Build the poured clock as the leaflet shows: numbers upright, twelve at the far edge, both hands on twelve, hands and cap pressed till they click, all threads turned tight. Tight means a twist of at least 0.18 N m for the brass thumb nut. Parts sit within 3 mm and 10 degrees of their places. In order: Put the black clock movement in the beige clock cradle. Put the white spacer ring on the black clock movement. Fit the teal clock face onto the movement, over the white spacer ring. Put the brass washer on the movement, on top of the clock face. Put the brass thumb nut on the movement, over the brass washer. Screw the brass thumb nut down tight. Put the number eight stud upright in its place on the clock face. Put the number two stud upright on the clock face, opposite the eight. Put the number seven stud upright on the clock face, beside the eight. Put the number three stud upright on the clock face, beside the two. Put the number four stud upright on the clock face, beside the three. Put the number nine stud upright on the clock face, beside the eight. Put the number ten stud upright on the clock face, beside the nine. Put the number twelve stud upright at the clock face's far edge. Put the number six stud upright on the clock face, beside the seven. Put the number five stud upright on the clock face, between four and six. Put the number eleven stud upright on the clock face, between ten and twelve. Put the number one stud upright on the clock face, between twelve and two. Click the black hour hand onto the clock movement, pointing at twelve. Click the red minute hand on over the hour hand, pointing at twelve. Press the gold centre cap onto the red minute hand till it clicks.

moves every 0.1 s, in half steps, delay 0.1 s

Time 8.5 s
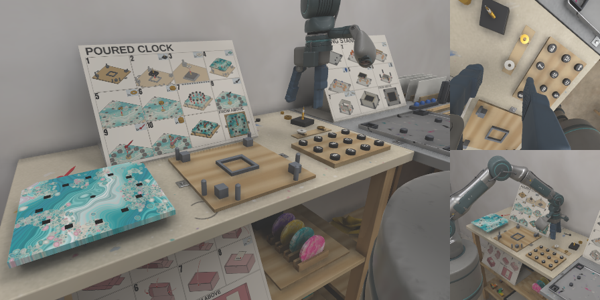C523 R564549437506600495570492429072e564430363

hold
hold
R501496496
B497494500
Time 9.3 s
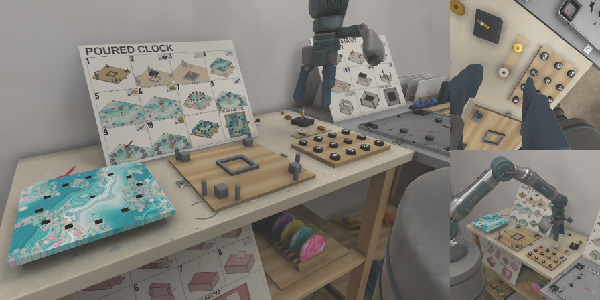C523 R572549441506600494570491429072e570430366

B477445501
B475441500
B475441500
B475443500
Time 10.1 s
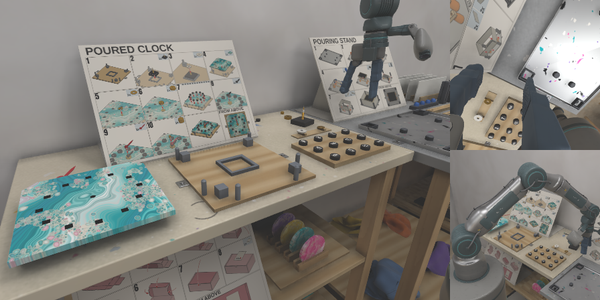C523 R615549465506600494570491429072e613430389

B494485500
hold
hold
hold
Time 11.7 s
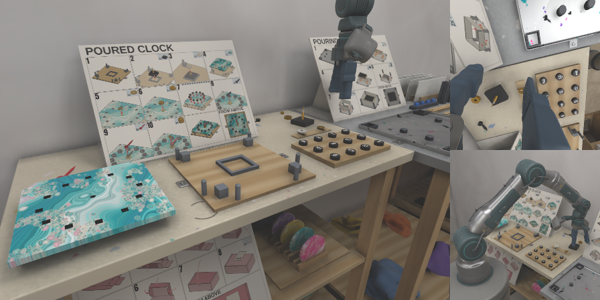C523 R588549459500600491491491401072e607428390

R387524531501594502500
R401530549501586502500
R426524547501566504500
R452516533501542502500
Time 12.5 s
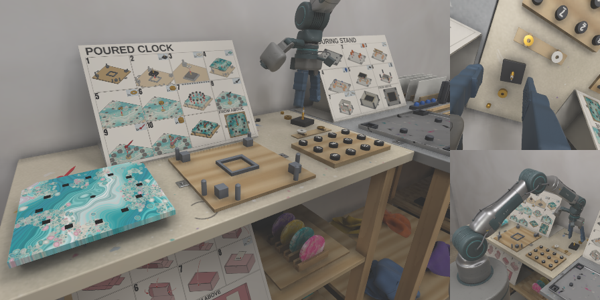C523 R561556469493600494423491437072e593442396

R500496500500500500500
hold
hold
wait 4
R501506496500500500496
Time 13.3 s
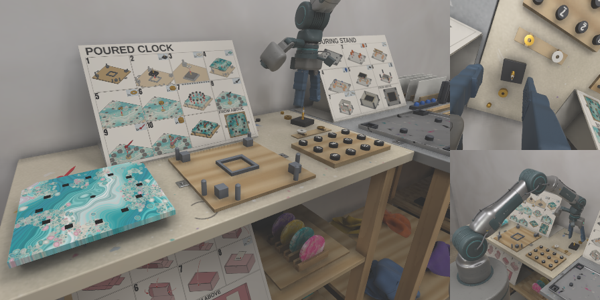C523 R561556469493600494423491437072e593442396

R499516496500498500500
R498532493502496500500
R498542493501494502500
R500544494
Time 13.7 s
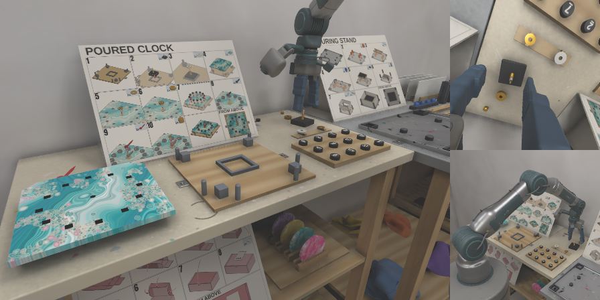C523 R560561469493600495424491435068e593444397

R501536496502498500500
R499528496502498500500
R499520496
R500514498
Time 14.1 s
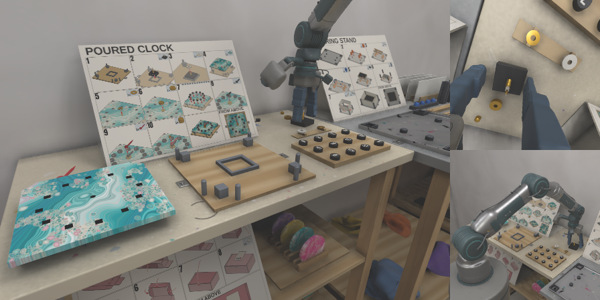C523 R560569468492600495426491434068e592448399

R500508498
R502500499
hold
R502496499500500500460
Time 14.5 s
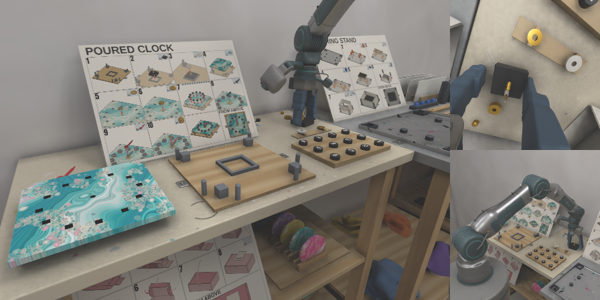C523 R560571469492600495426491434068e592450400

R500498498500500500460
R500498498500500500460
R500496498500500500460
R500496498500500500490
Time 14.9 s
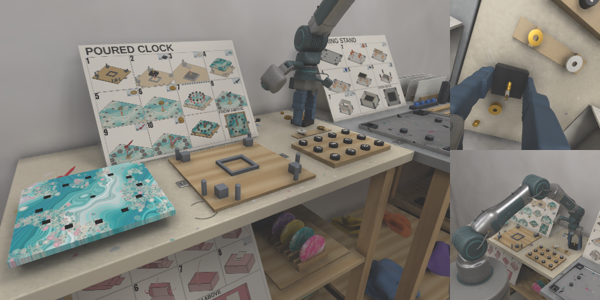C523 R561571469492600495426491434055e592450400

R500496498500500500490
R500496498500500500490
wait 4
R499490496
R499484496
R500472498
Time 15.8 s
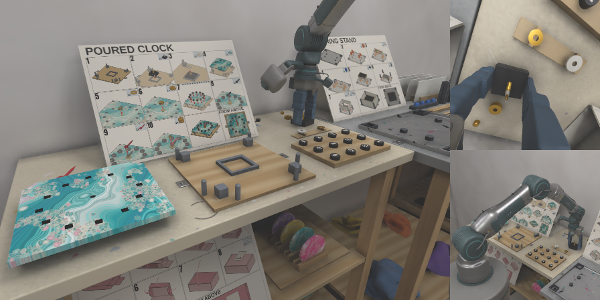C523 R561571469492600494426490434055e592450400

R499466496
R492464483
R478466465500502500500
R458472438500504500500
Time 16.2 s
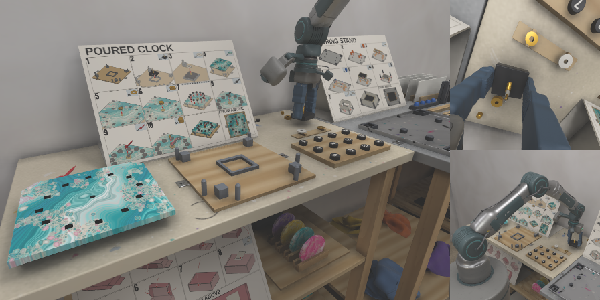C523 R560565468492600494426490434055e592446398

R442476413500504500500
R433480400500506500500
R431480398500506500500
R431482398498506500500
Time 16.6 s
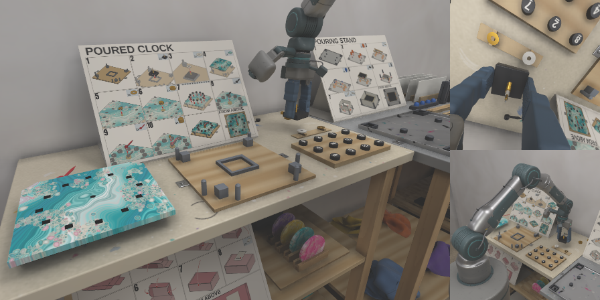C523 R549560451492600495423491437055e587435389

R429482399498506501500
R429486399498508501500
R429488399500508502500
R426488401500508500500
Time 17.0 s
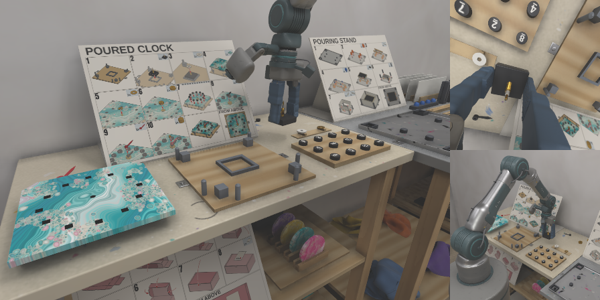C523 R534557430492600495420491441055e579427377

R426490401500508500500
R426502403498508501500
R425510404498508501500
R424518408500508502500
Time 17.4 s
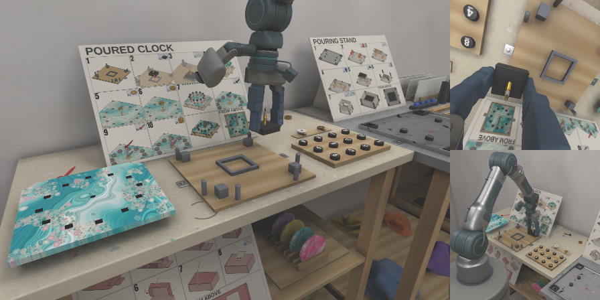C523 R519557409492600496416491446055e571424366

R429520414500506502500
R445518432500504502500
R464512456500504502500
R483504479
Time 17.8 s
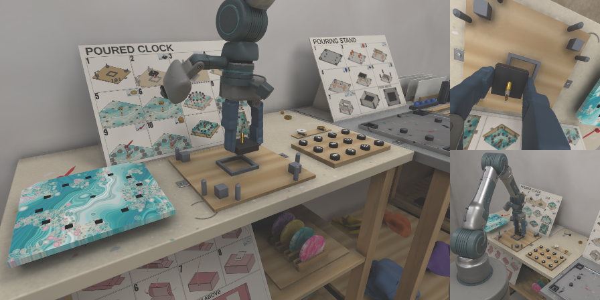C523 R504561391492600496414491450055e561426357

hold
hold
hold
hold
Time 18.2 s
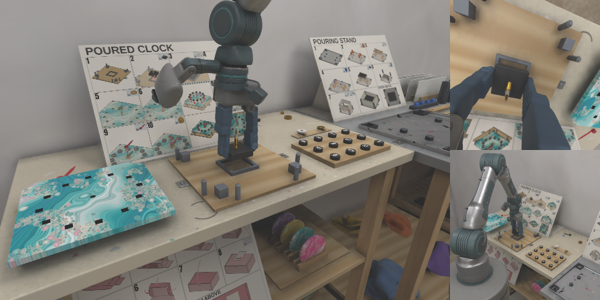C523 R502562388491599496413490451055e560426356

hold
hold
R504498501
hold
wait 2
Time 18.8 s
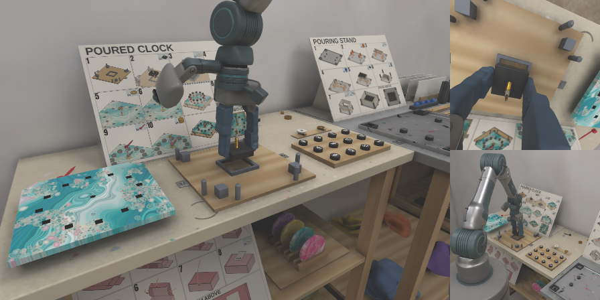C523 R502562389491599496413490451055e560426356

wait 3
R502506499
R503516497
R503524497499500498500
R503528497
R501522496
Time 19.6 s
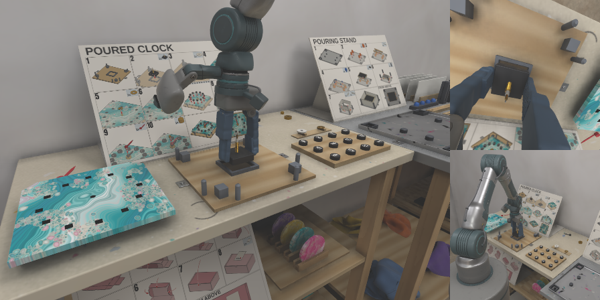C523 R502565388491600495413490451055e559428357

R502512499
R502502499
R502502499
hold
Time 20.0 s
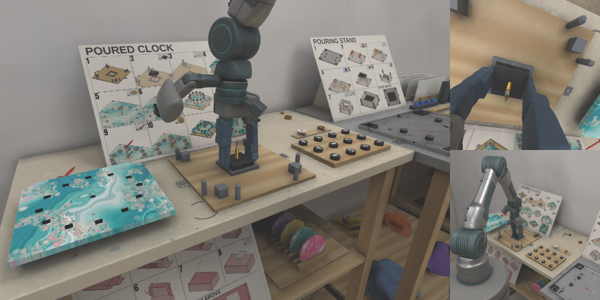C523 R502568388492600496413491451055e557430358

hold
R502500499
R502498499500500502510
R502496499500500502509
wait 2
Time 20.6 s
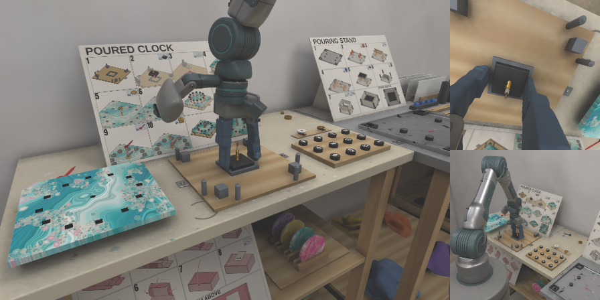C523 R502568388492600496413491451065e557430358

hold
hold
R500494498
R499486498
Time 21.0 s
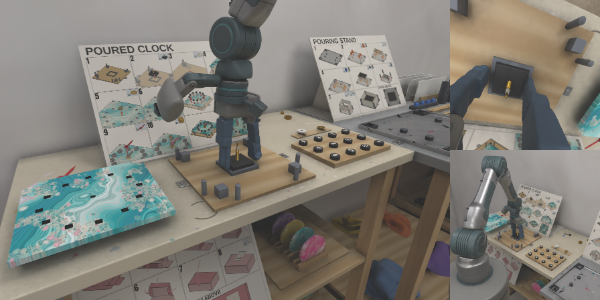C523 R502568388492600496413491451064e557430358

R499460498
R504434501500500502474
R523418516500502502500
R545422534498504501500
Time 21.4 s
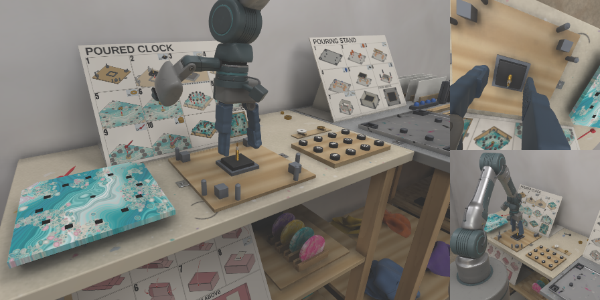C523 R503559388491599496413490451064e560425356

R566452558498506501500
R582486577498506501500
R587510586500504502500
R586520590500504502500
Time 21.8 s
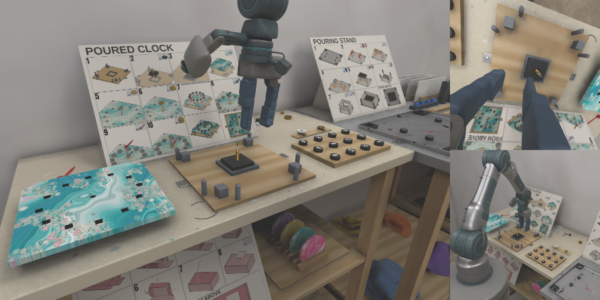C523 R517551402489599494412488455038e571419359

R585524588500504500500
R584526590500504500500
R585526588500504500500
R587526588502504500500
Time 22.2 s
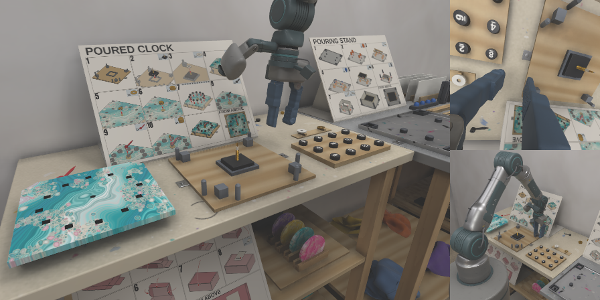C523 R534557422488599494411486457038e579422372

R585526588502504500500
R581526581
R562520563500502500500
R541512541502502500500
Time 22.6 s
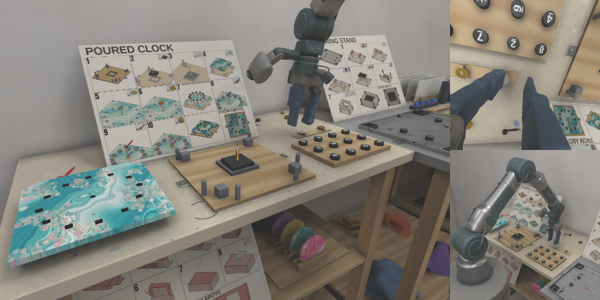C523 R551563440487599494410485459038e588429384

R520504518502502499500
hold
R500498498
hold
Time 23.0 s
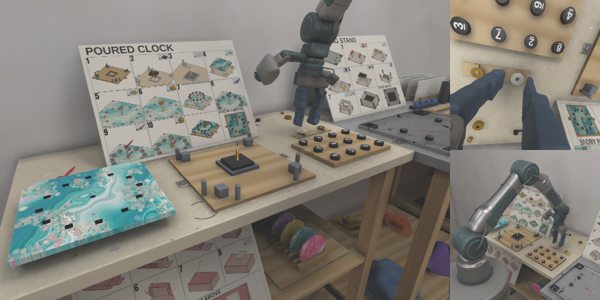C523 R555564444487599494409486460038e591432388

hold
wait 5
R499496496
hold
hold
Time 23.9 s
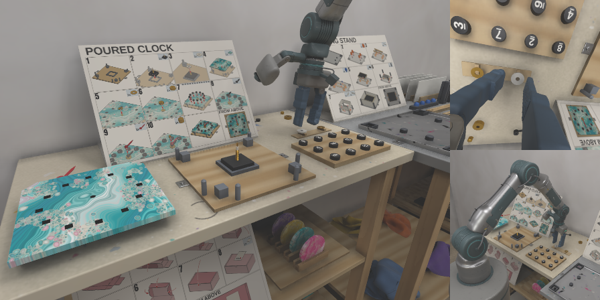C523 R555564444487599494409486460038e591432388

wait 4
R499506498500500500496
R497514497
R497524497
R499528498
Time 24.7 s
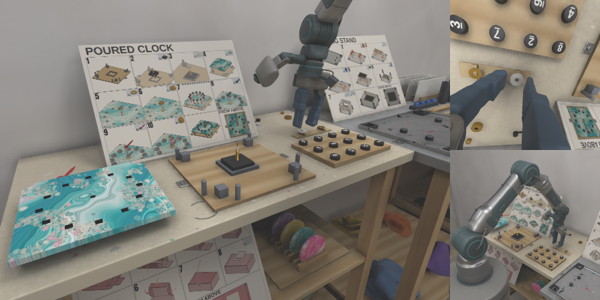C523 R555566444487599494409486460034e590433388

R499522498
R500512498501500502500
R502504499
hold
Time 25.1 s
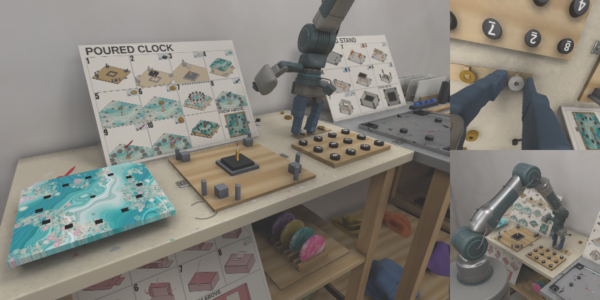C523 R554571444487599494409485460034e589436390

R502498499
R500498498500500498467
hold
R500498498500500500500
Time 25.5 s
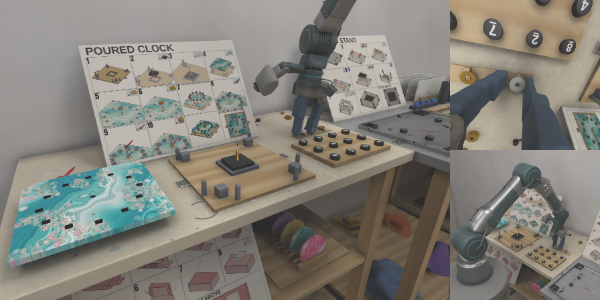C523 R555571444487599495409486460033e589436390

hold
hold
hold
R501492496
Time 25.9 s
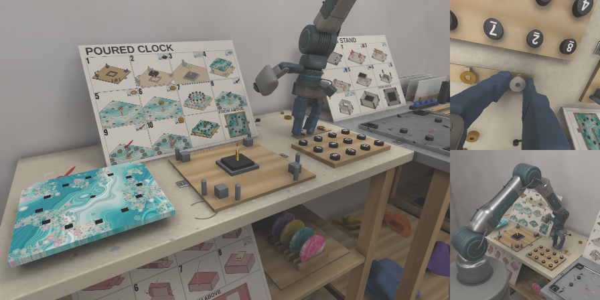C523 R555571445487599494409486460027e589436390

R501484496
R500472498
R497464495
R486462482500496500500
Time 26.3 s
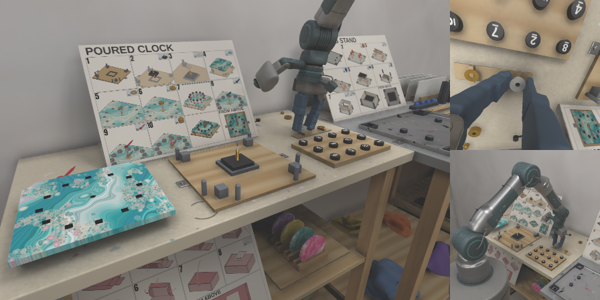C523 R555567444487599495409486460027e590434389

R470464465500492500500
R445470440500486500500
R426472419500480500500
R416474408500478500500
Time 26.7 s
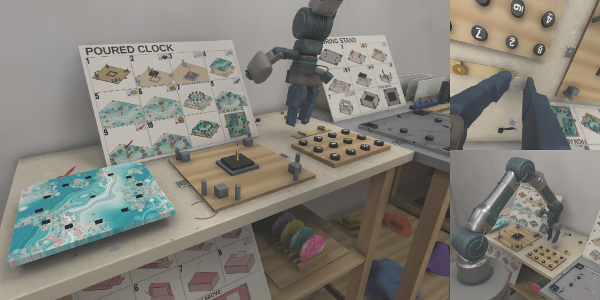C523 R546561435487599494413486453027e587429383

R414474408500480500500
R413474412498482501500
R413474412498482501500
R411472411500484502500
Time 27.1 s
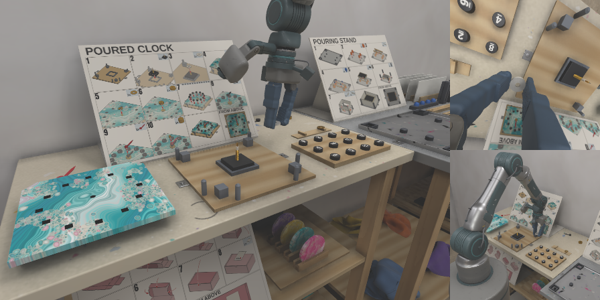C523 R528556416489599492420486441027e578423372

R414474410500482500500
R420482411498478500500
R428492418498474501500
R450508436500472502500
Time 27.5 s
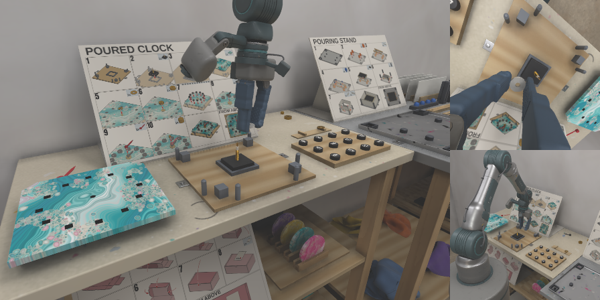C523 R511552397491599491430487430027e570421361

R476516457500474502500
R493512478498484501500
hold
hold
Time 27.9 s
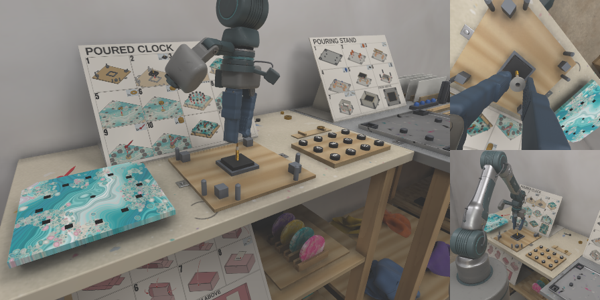C523 R505554389491599489442486420027e565422357

hold
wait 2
R504498501
hold
hold
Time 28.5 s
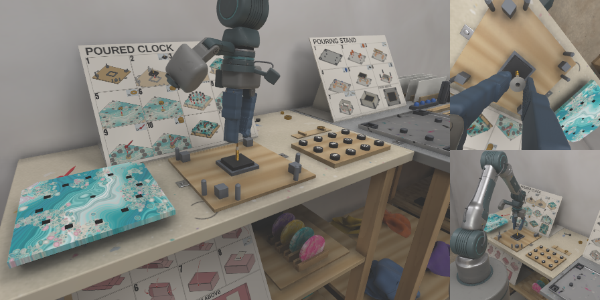C523 R506554390491599489441486420027e565423357

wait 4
R502500499
R503504497
R503510497
R503518497
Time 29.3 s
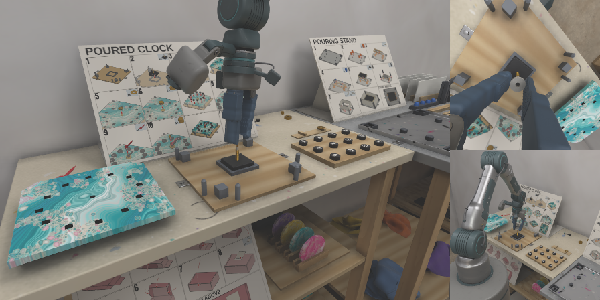C523 R506555389491599489441486420027e565423357

R503526497
R502532499
R502532499502500500500
R502530500
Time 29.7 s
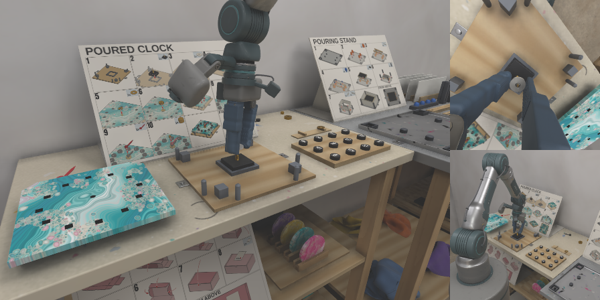C523 R506562389492599489441486420027e562426359

R502522499
R502514499
R500504498
hold
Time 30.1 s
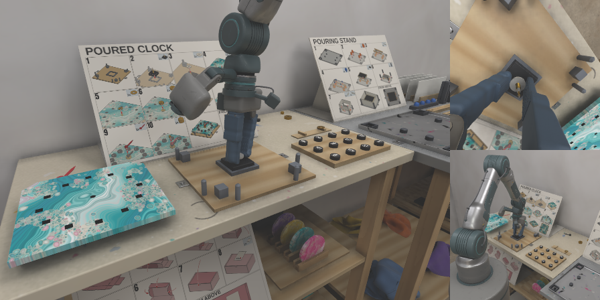C523 R506566389491599489441486420027e560429360

hold
R502498500
R502498500500500500510
R502498499500500500506
hold
R502500499
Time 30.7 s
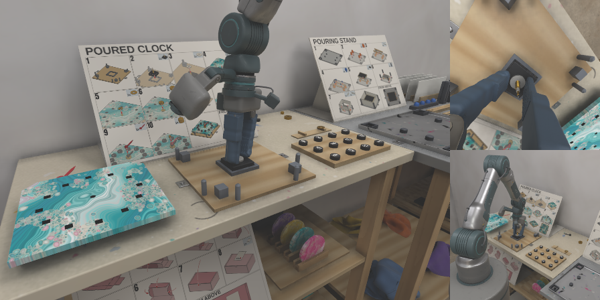C523 R506566389491599489441486420032e560429360

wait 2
R500498498
R500492498
R500470498
R501446496502498500489
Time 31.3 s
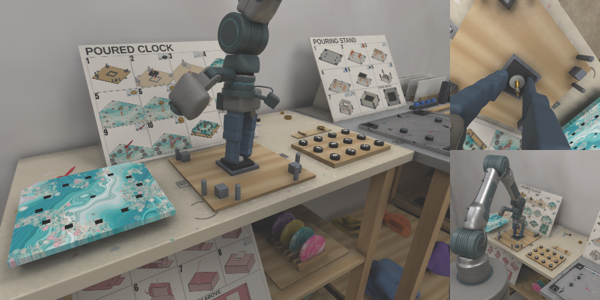C523 R506566389492599489441486420033e560429360

R497428487510486494500
R490426475520474487500
R470442449534462480500
R452462428545456477500
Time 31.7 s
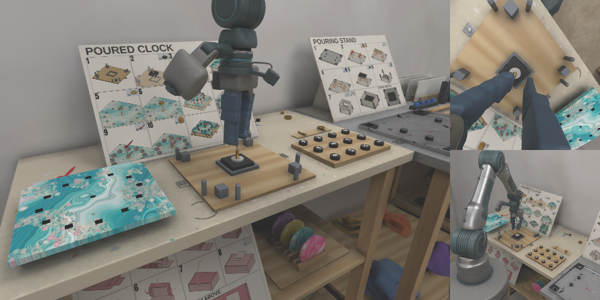C523 R505553386496600496449495414022e563421353

R437474414551454480500
R434476411553456485500
R434478411554456489500
R434478413555456494500
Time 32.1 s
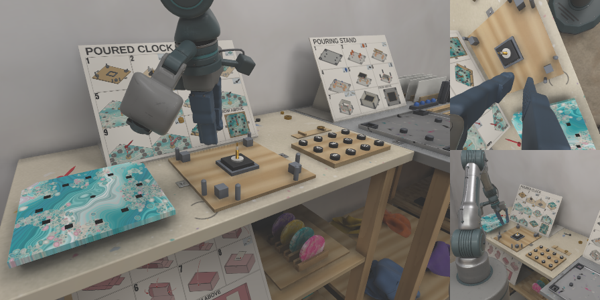C523 R493547370506595532480533408022e556420331

R433480415554458497500
R431480414553458503500
R431484414550456507500
R432486412549456510500
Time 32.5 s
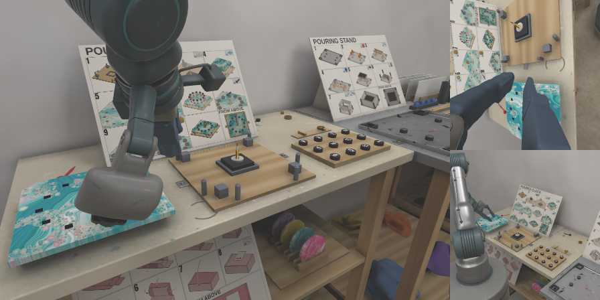C523 R479543351492574567508567426022e548425310

R432488412546458514500
R435490415541460517500
R450492436531468514500
R469494459520478511500
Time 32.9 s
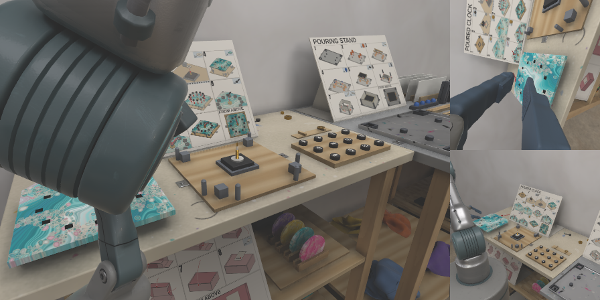C523 R464541331464547581519588457022e543435293

R486496484509490506500
hold
hold
hold
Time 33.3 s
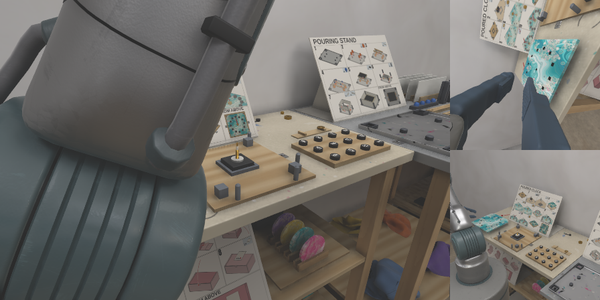C523 R459540326454537581517593467022e541439289

R504496501
hold
R503496503
R505496503
hold
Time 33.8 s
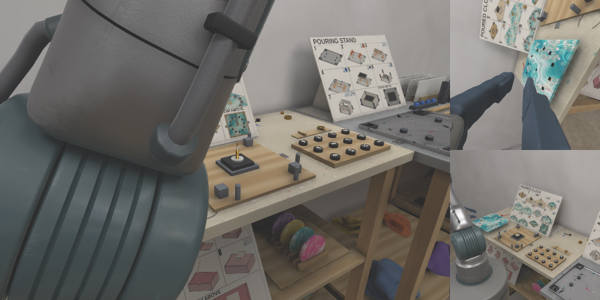C523 R459540326454537581518593467022e541438289

hold
R502496500
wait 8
R504512501504500501500
R504532501507500504500
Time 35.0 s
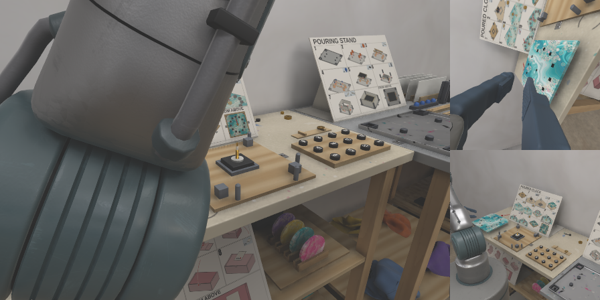C523 R460540326454537581517593468022e542438289

R502560499511498505500
R504578499513498507500
R504588499515500508500
R504586501516500508500
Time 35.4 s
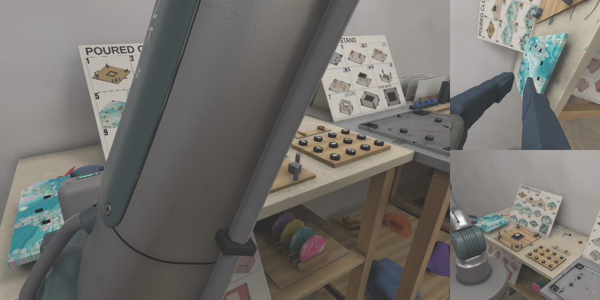C523 R460554326452528583514596475022e535450286

R501570504513498507500
R497546512507498504500
R493522521
R489506526
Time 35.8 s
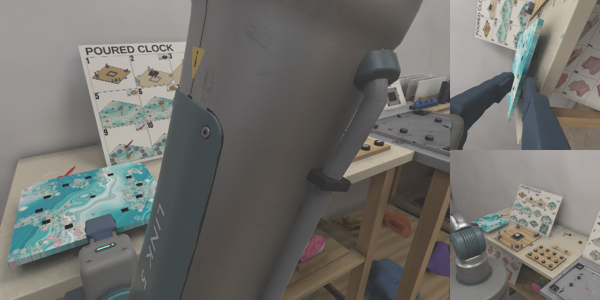C523 R459568328452519585510598483022e529469284

R488500530
R486498531
R488498524
R494498517
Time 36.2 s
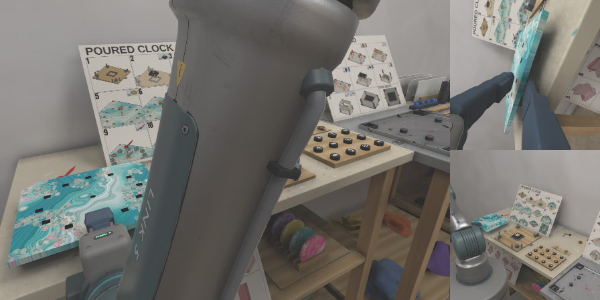C523 R455568334451520585510598483022e528471288

hold
R501498502
hold
hold
R502494500511500507500
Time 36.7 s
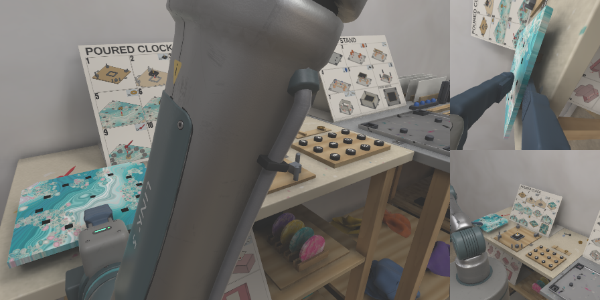C523 R455569335451520585510598483022e527471290

R502490500520500511500
R502488500523500514500
R502486499521500514500
R504490499515498508500
